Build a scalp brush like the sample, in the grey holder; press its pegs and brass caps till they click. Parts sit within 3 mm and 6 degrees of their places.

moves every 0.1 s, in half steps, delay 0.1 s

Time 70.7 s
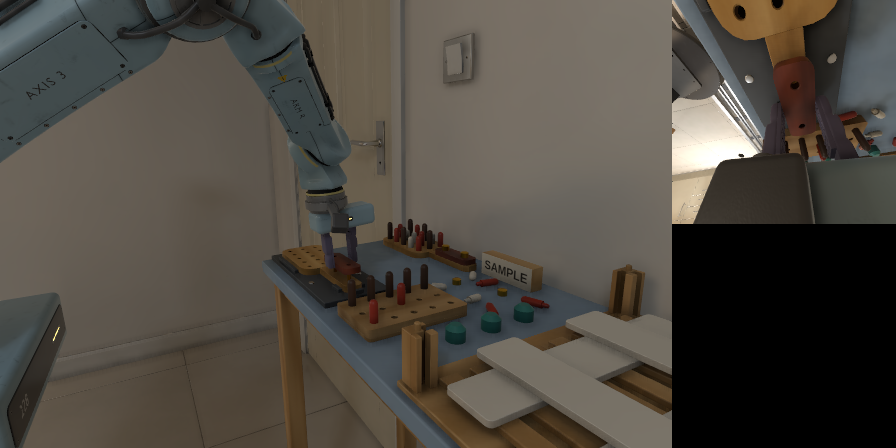C513 R497559424506600502591493542031e469465358

R500512500
R500512500
R500512500
R500510500
R500508500
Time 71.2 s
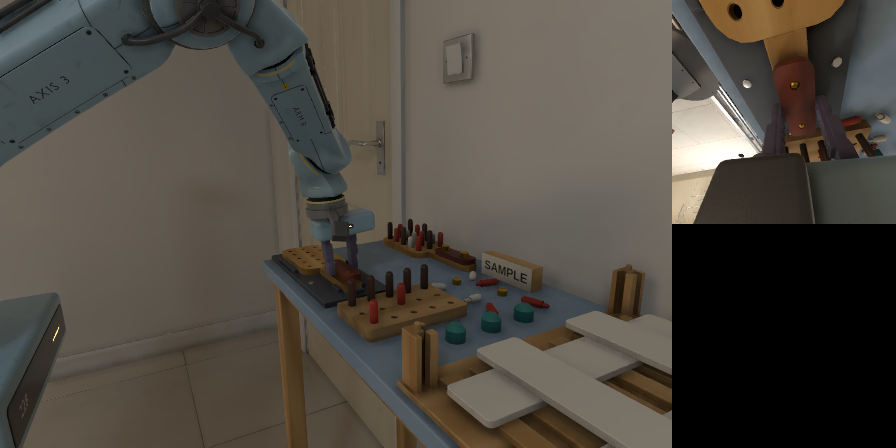C513 R497562424506600502590493542031e470466359

R500506500
hold
hold
R500500500502500501517
hold
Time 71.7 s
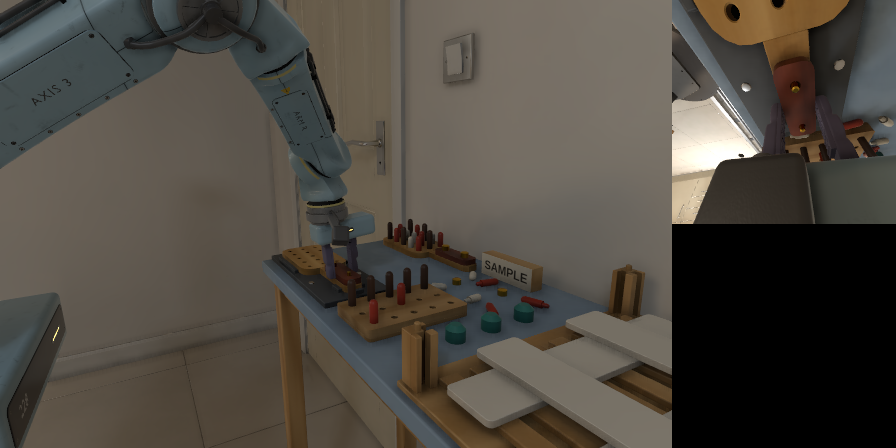C513 R497563424506600503591493542037e470467359

hold
hold
R500494500
R500482500
R501470498501504498500
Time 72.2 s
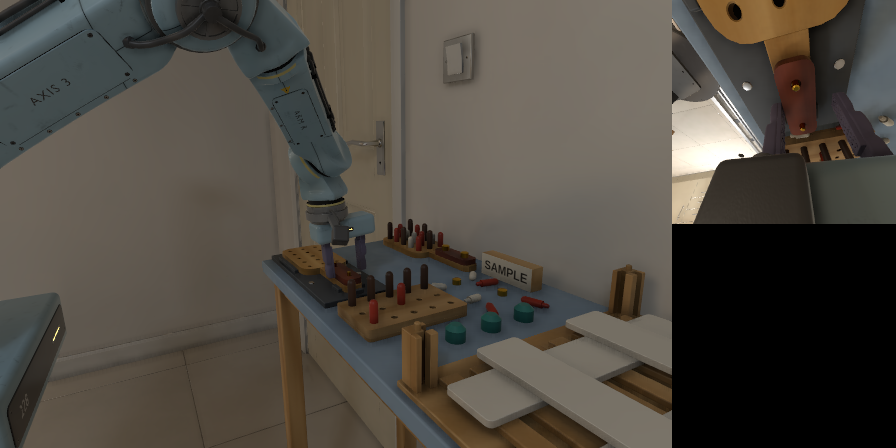C513 R497561424506600503591493542048e470466358

R505462498501510496500e488478491
R510468495501518496500e490482492
R515484493502526494500e492486499
R521496491501534492500e492490504
R521500489502536490500
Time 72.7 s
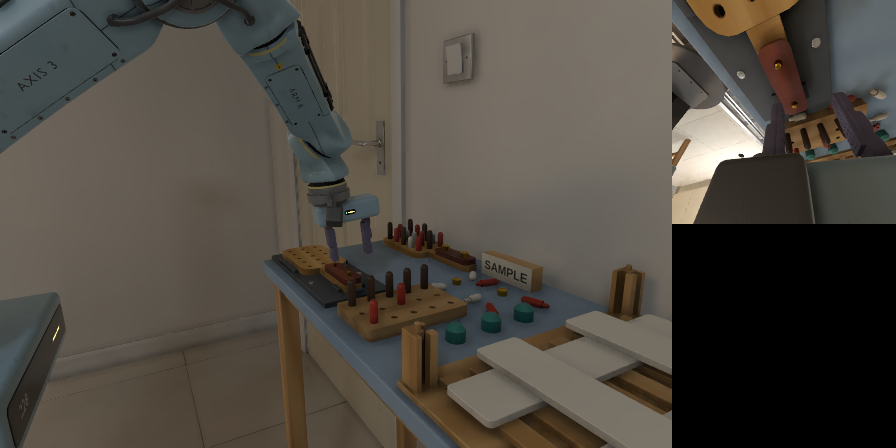C513 R501555422513599502597487519048e467461357

R521500491502536490500
R521500491502536490500
R521500489500536489500
R522500487499534491500
R521498489499536491500
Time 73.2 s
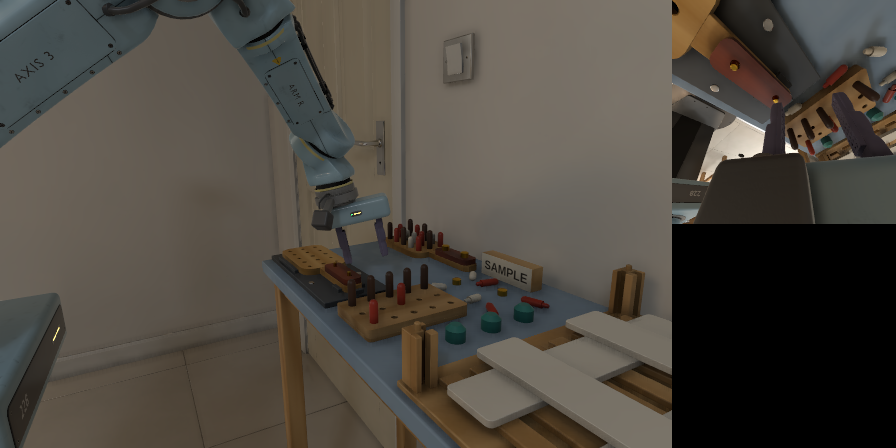C513 R507555419521598497597478486048e465459360

R521500489497536490500
R521500489497536490500e497500518
R519500488497536490500e500504517
R520500486495536490500e499504519
R519500488495536492500
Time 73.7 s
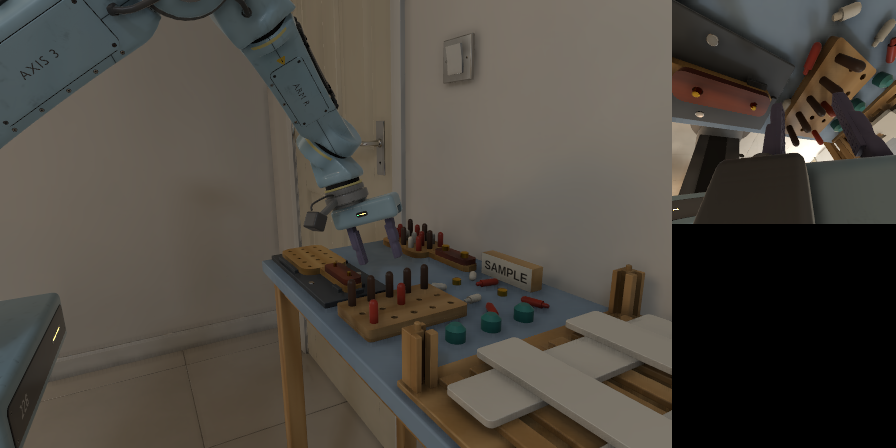C513 R512555416527595487585470457048e464459365

R519500488495536492500
R519500488495534492500
R519498488494534493500
R519500488494536493500
R518508487494534493500
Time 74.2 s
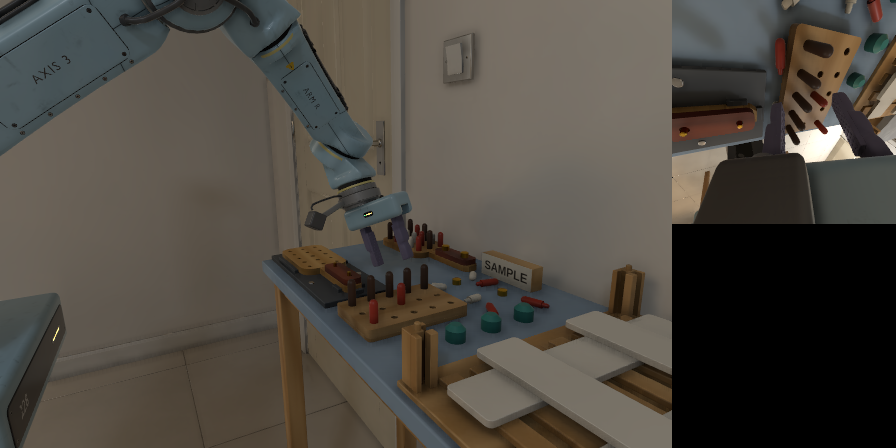C513 R518555412526592471561461431048e464461372

R514526490493528495500
R511536493495522496500
R505532498
R501520498498504499500
R501510498
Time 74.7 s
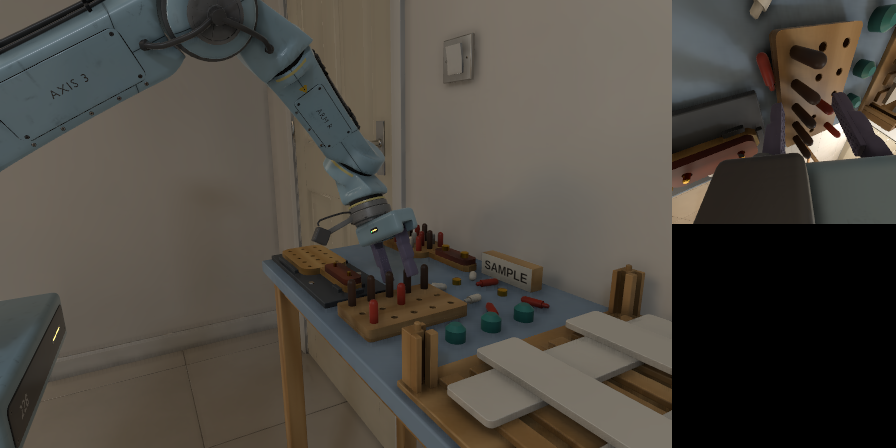C513 R520562410524590465551457425048e467468377

hold
hold
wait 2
R497506501
R496514500
R498520499502498501500
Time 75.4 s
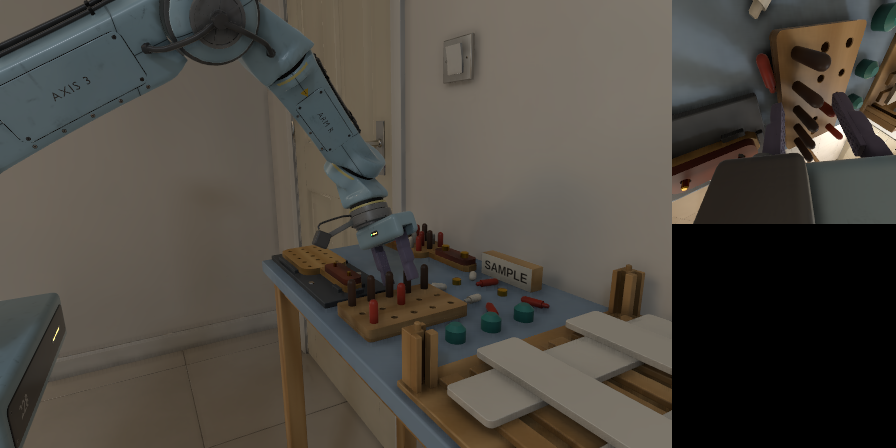C513 R520564411524590465551457425048e467469377

R500518500
R500514500500500500500
R499510502
R500506500
Re505504493
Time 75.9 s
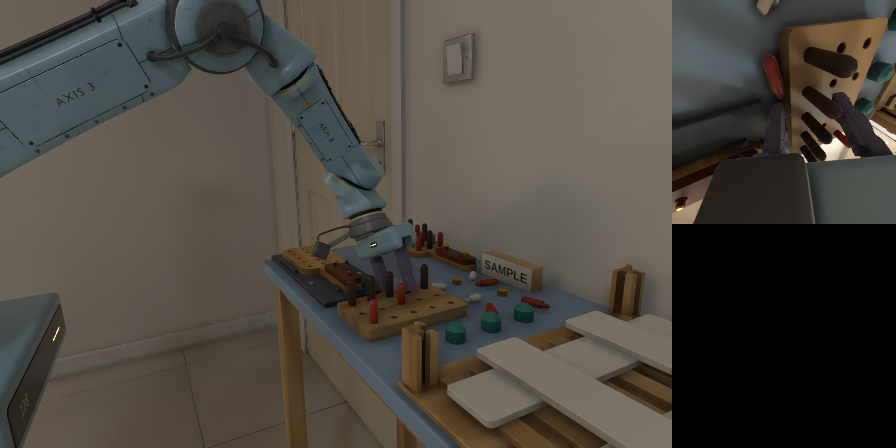C513 R519568411524591465551458425048e468470378

hold
hold
R501500503
R505500504
R511500506
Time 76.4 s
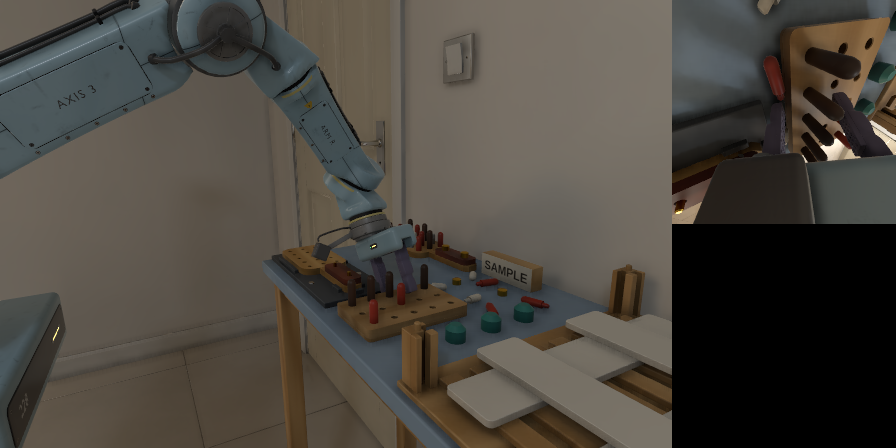C513 R520568411524591465551458425048e469471377

R515498510
R515500510
R514500509
R507498505
R502494501
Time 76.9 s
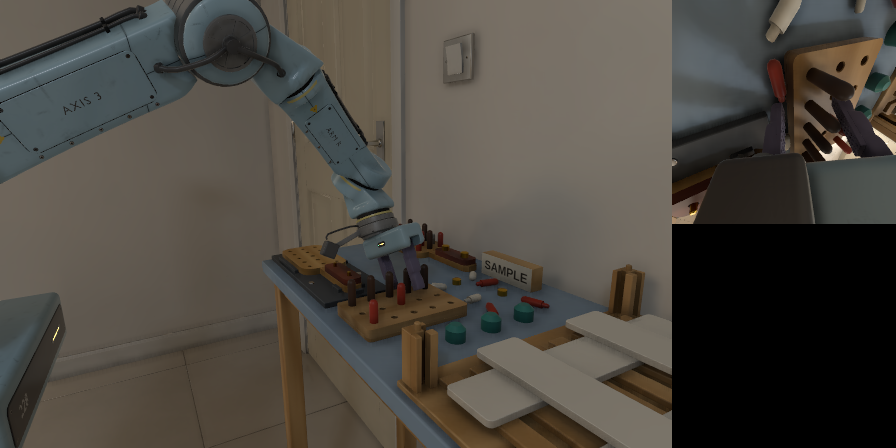C513 R523567413524591465551458425048e469474379

R499480497
R499464497
R498444499
R498434499
R498456499
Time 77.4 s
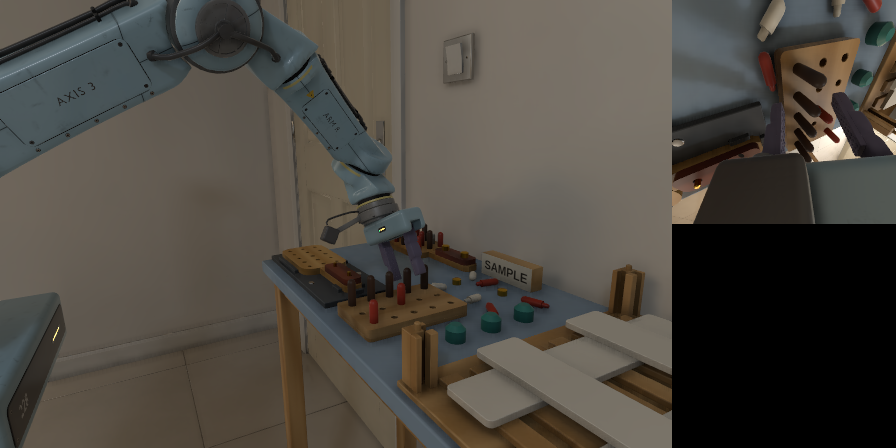C513 R523558413524591465551458425048e466466378

R500486500
hold
R500500500
hold
hold
R500492500500500500474
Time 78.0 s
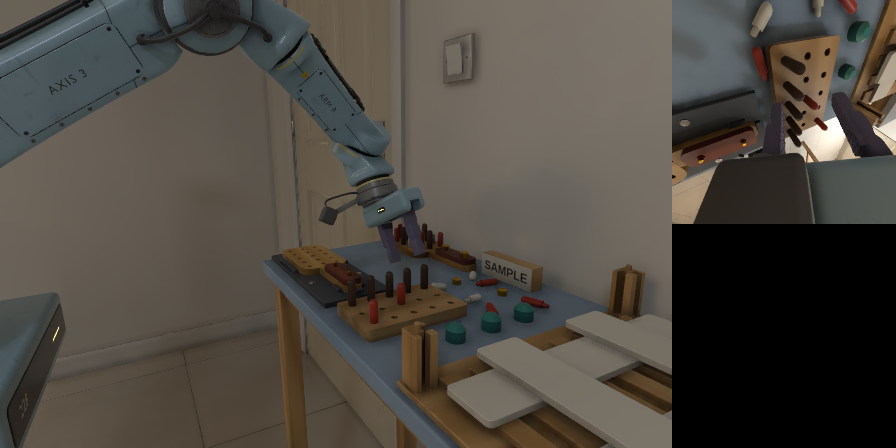C513 R523554413524591465551458425048e465465378

R504486500502500501500
R521484501508502501500
R540490500515506501500
R562496500522508499500e528534470
R578500501528508500500
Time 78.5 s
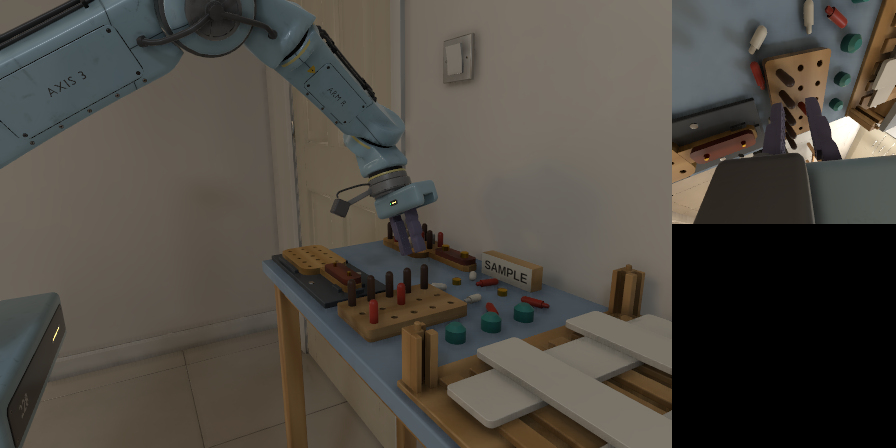C513 R531551413522594474548466419022e468468374

R587502501532506501500
R589504501532506499500
R592512500533506497500
R588526503531506497500
R574542502527504497500
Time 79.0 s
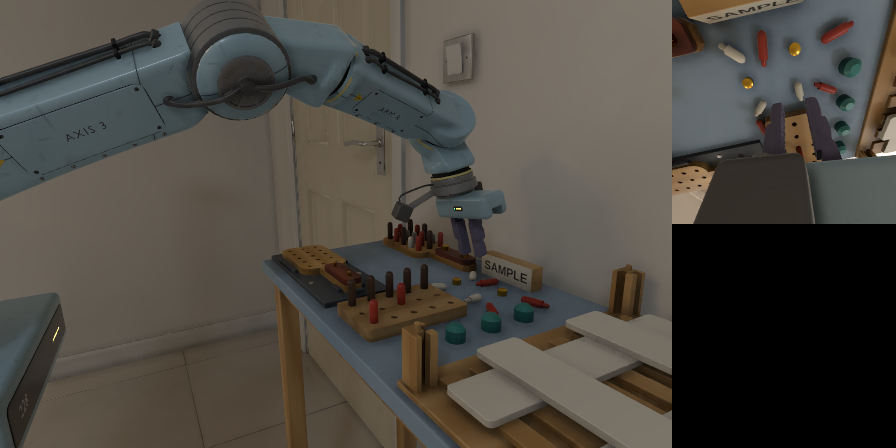C513 R556554413522598501543491410022e477488369

R557552502520502497500
R533546502512502496500
R512530502
R502512501
hold
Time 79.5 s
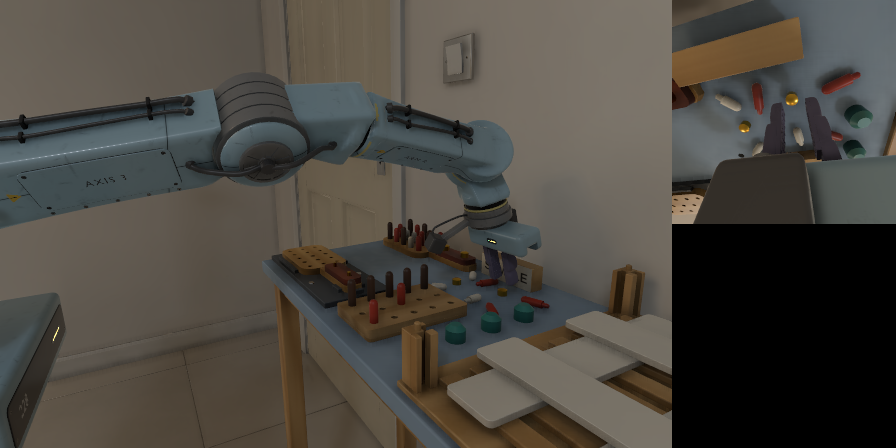C513 R564563414524597510542500409022e480501371

hold
hold
hold
R502508501502500501500
R501514503
R501518503
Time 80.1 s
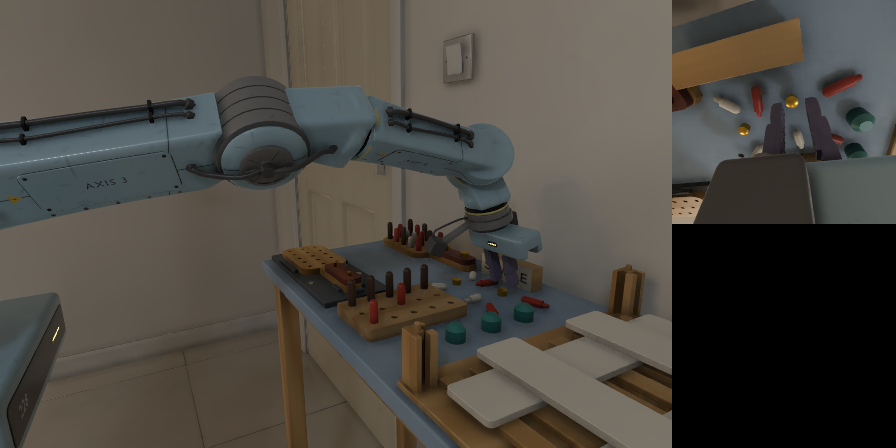C513 R564565414524596511542500409022e480503371

R500518500
R501516498499500502500
R501510498
R500506500
R501502498
